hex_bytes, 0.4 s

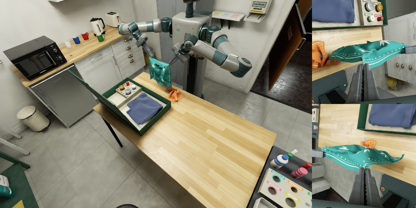R -111 639 1141, 48 76 -43, -57 64 50, 2. L 48 639 1001, -48 77 42, -58 -64 51, 2. Base. Camera 978, -8 74 67, 99 11 0

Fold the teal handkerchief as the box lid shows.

8027ED80E800800800FE98017F17F0800800800FFF81ABAD801
